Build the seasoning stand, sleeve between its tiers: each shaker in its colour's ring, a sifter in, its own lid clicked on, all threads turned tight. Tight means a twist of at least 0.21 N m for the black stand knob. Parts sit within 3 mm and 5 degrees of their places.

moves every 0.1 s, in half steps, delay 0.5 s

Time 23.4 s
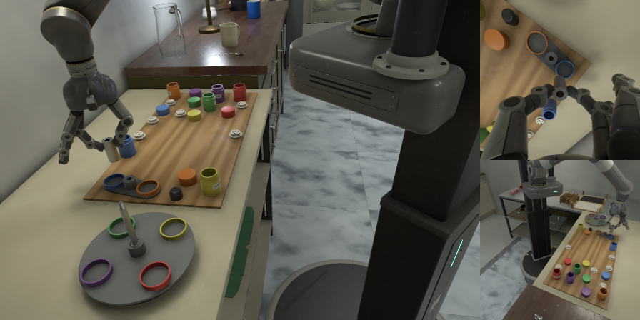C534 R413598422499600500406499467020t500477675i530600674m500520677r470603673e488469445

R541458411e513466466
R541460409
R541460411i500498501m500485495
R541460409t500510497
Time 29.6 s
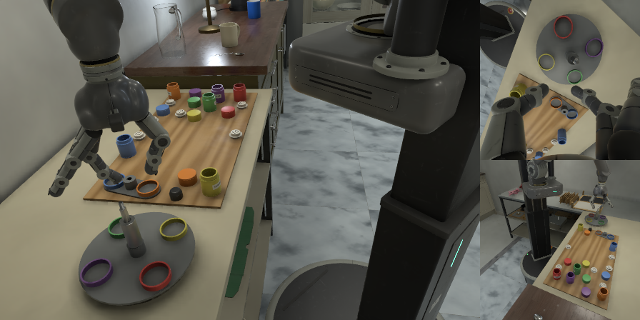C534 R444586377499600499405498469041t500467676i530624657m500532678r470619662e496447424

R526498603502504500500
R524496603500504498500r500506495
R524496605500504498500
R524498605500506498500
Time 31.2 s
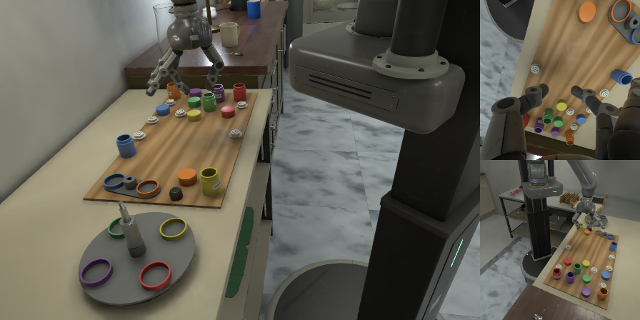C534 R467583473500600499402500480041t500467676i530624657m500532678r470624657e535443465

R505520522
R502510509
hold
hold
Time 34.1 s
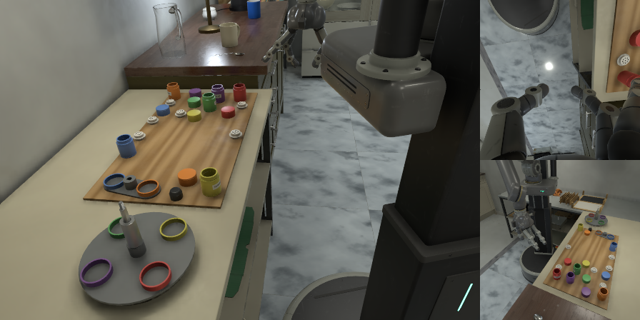C534 R554589520501600500409501541041t500467676i530624657m500532678r470624657e600450467

B520499425
B519499430
B518499435
B516499443
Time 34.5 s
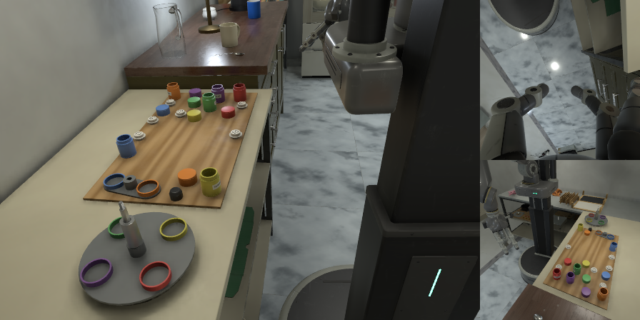C534 R583589531500600500418500558041t500467676i530624657m500532678r470624657e615450469

B513499452
R496500499 B510499461
B507500472
B505500484
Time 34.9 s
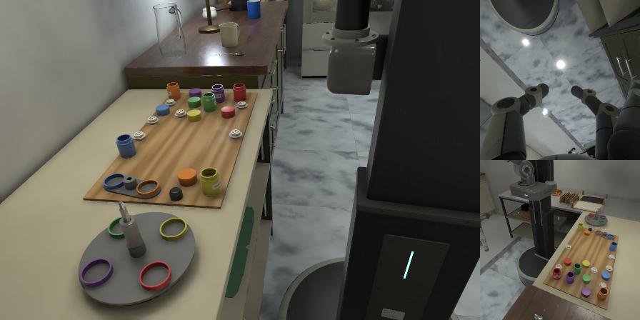C534 R621589536500600500436500577041t500467676i530624657m500532678r470624657e639450468

R498498501
B501500504
B502500512
B503500519
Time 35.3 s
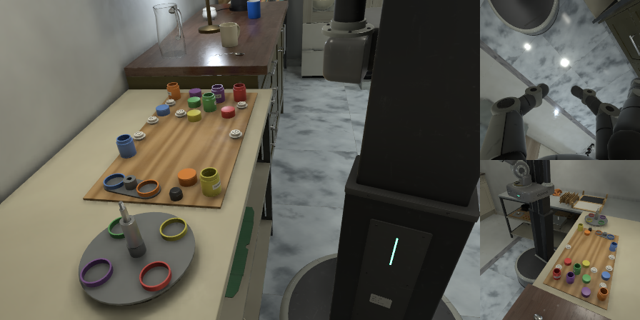C534 R642589535500600500447500585041t500467676i530624657m500532678r470624657e649450465

B505500526
R498500500 B506500533
B507500540
R498500501 B508500546
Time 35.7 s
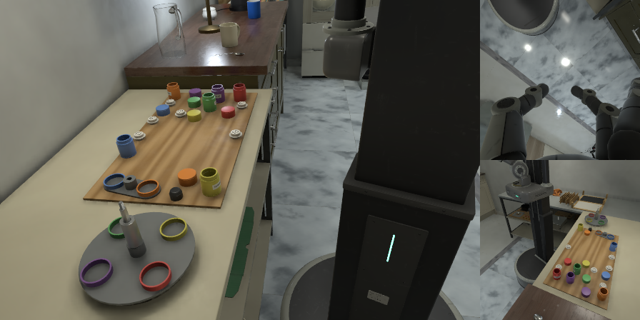C534 R644589535500600500448500586041t500467676i530624657m500532678r470624657e650450466

R498500501500498500500 B510500551
B511500557
B512500563
B512501567
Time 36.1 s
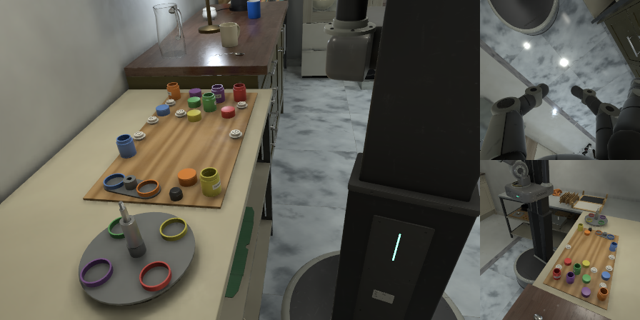C534 R635589541500600500442500581041t500467676i530624657m500532678r470624657e646450472

B513501571
B514501574
R500500500 B515501577
B515501580
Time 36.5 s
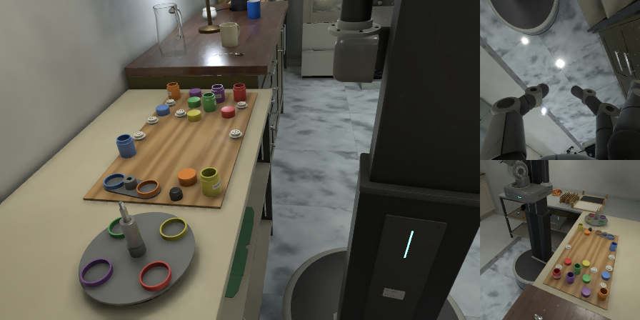C534 R611589551500600500428500569041t500467676i530624657m500532678r470624657e633450487

B515501582
B515501583
B516501584
B516501583
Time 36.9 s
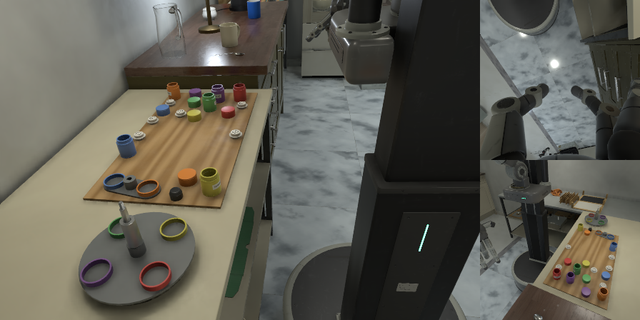C534 R581589558500600500414500552041t500467676i530624657m500532678r470624657e615450501

B515501583
B515501581
B515501579
R500500500 B514501577
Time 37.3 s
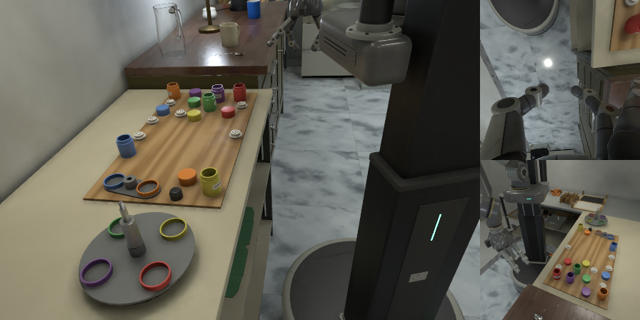C534 R545589557500600500404500529041t500467676i530624657m500532678r470624657e592450510

B513501573
B513501569
B513501564
B511501559
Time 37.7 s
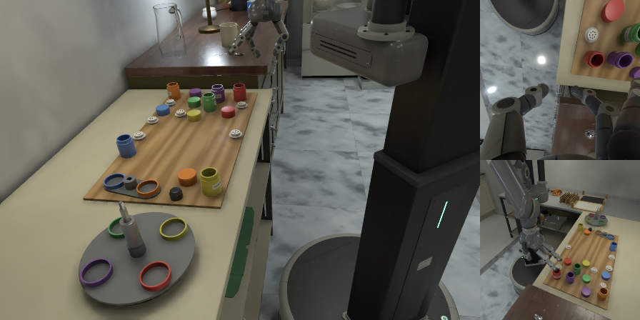C534 R510589548500600500400500504041t500467676i530624657m500532678r470624657e568450514

B510501554
B509501548
R502500500 B508501542
B507501535
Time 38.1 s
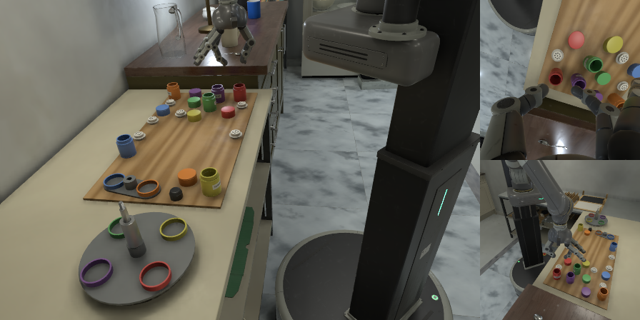C534 R483589532500600500402500482041t500467676i530624657m500532678r470624657e547450512

B506501528
B504500522
R501500502 B502500515
B501500507
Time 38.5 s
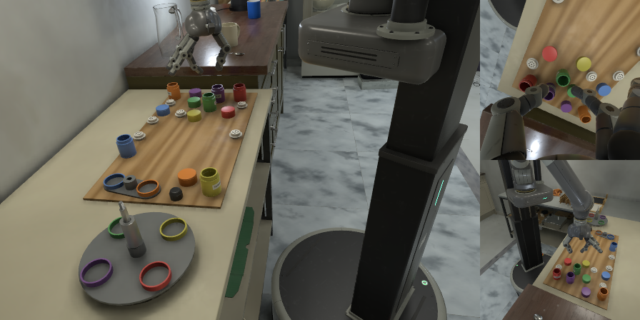C534 R465589518500600500406500467041t500467676i530624657m500532678r470624657e533450509

hold
hold
hold
R498498501
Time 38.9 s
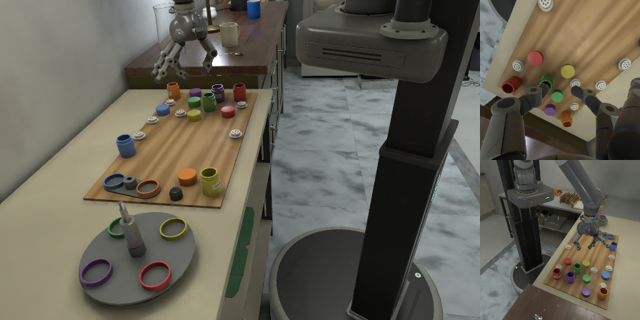C534 R457589510500600500409500459041t500467676i530624657m500532678r470624657e526450506

R491494510
R481490520500502500500
R467496535500504500500
R455506547500504500500
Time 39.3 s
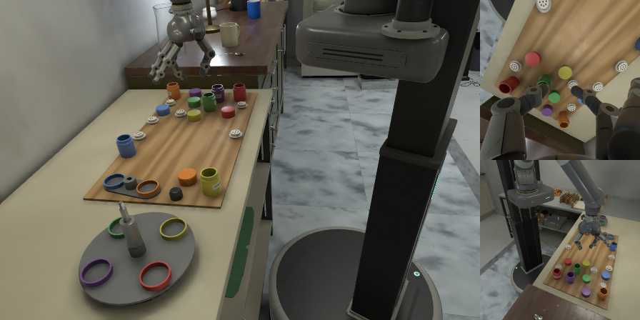C534 R457589509500600500409500458041t500467676i530624657m500532678r470624657e526450506

R445524556500504500500
R440536561500504500500
R440544561500504500500
R439546563501504502500
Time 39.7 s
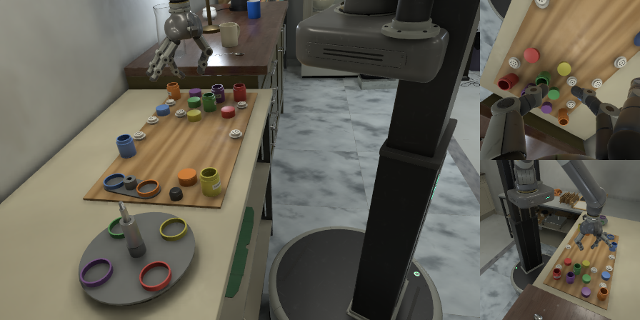C534 R452588514500600500409500460041t500467676i530624657m500532678r470624657e525452508

R440550559501504502500
R447554557501504502500
R455554547501504502500
R467550535
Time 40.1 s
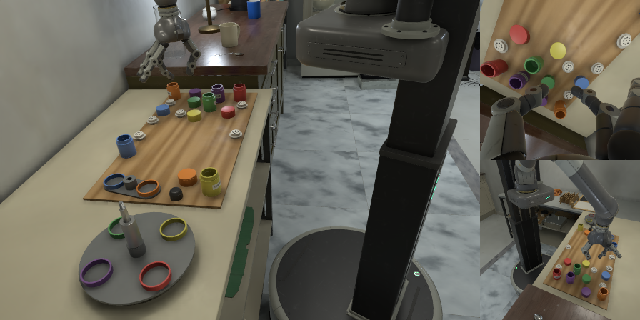C534 R440595527501600499407501463041t500467676i530624657m500532678r470624657e516466513

R476540521e484550504
R486528513501502502500
R494514507
R498504501502500500500
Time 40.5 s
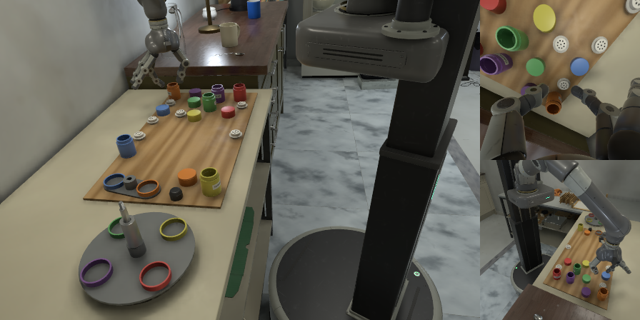C534 R428607539501600499406500466041t500467676i530624657m500532678r470624657e507483515

hold
hold
R500518500
R500536500
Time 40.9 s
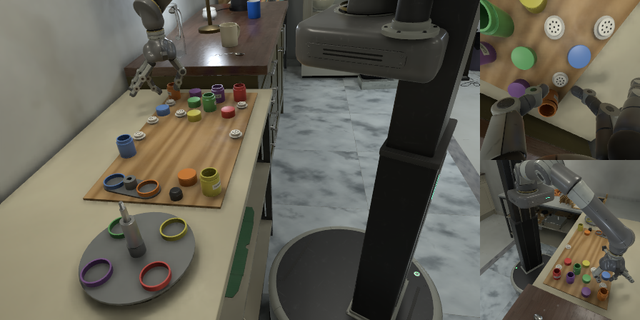C534 R425613542500600499406500467041t500467676i530624657m500532678r470624657e505491516

R500542498
R500536498t500504500m500496500
R500526500t500508500m500493500
R500518500t500503500i500499501m500495499r500499501
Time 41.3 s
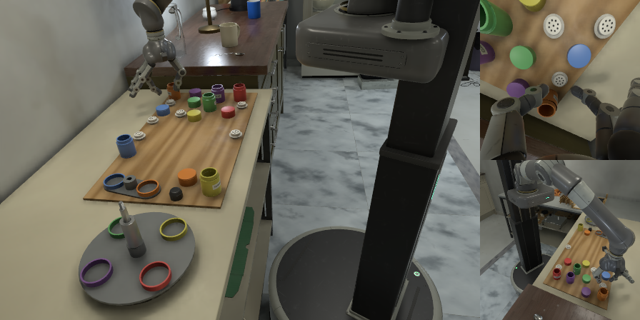C534 R425613542500600500406500467041t500467676i530624657m500532678r470624657e504492516

R500510500t500502500i500500499m500497500r500501500
Rt500505500m500495500
Rt500505500i500501499
Rt500501499i500501500m500497499
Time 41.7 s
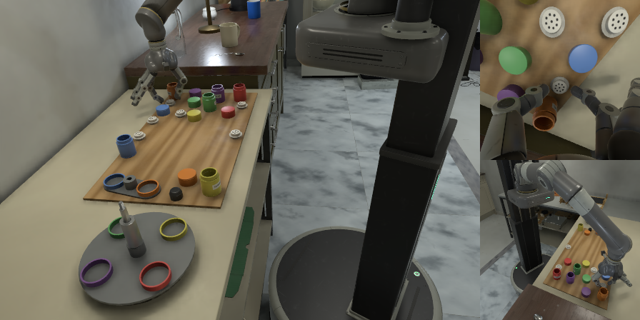C534 R425622542500600500406500467038t500468676i530624657m500530678r470624657e503497516

Rt500503499i500498502m500494498r500498501
Rt500504498i500493506m500493497r500496503
Rt500507498i500493506m500490497r500495504
Rt500507498i500492506m500491497r500497502
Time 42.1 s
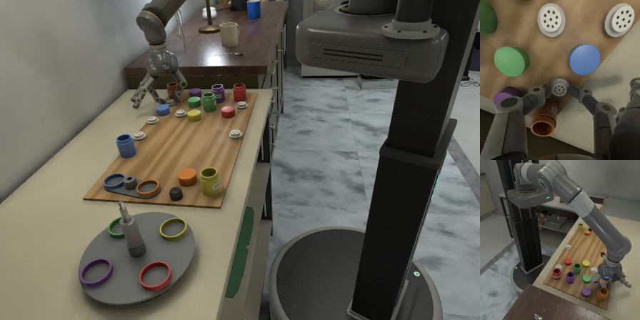C534 R425624542500600500406500467028t500473676i530624657m500525678r470624657e502499516

R502496500t500508498i500492506m500489497r500499501
R502486500t500508498i500492506m500488497r500499500
R508472502t500509498i500492505m500487496
R520456501t500510497i500492505m500485495r500499501
